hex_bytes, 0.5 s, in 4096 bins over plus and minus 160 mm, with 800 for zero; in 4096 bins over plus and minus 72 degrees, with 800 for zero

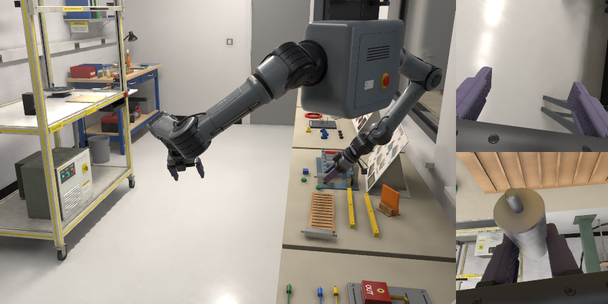R 419 691 1765, -62 75 21, -20 11 -97, 35. L -153 615 1595, 22 85 48, 97 -16 -15, 94. Base. Camera 1657, 0 31 95, 100 0 0

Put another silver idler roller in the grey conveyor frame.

9241F67F18528067ABBB9800800800800800800000800800800
